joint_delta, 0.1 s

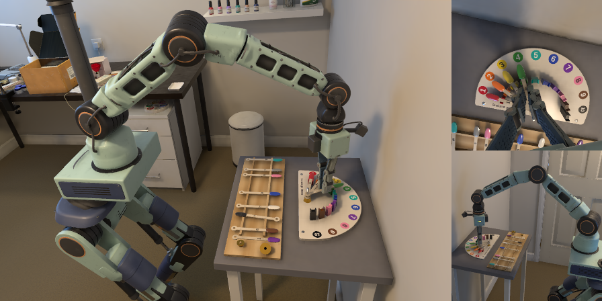R joints 11 50 20 73 -17 60 -16, 639 2 48, 0 0 -100, 45 -89 0, 7. Torso joints 294. Base. Camera 549 -745 648, -20 82 -54, 98 17 -10

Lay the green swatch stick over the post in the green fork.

R500501500500500499500515 B500500500
